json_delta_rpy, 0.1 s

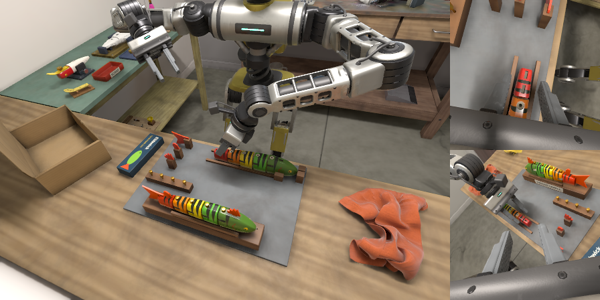R 368 -175 254, 44 68 -59, 74 -65 -19, 39. L 431 -1 70, -1 -50 -87, -100 2 0, 40. Base. Camera 899 217 595, -63 -29 -72, -34 94 -7

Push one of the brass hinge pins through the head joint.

{"right": {"position": {"x": 16.4, "y": 8.7, "z": -13.4}, "rotation": {"roll": -1.7, "pitch": 0.8, "yaw": -0.2}, "grip": 0.24}, "left": {"position": {"x": 3.7, "y": 14.4, "z": 9.5}, "rotation": {"roll": -1.6, "pitch": -0.2, "yaw": -0.4}, "grip": 0.73}}
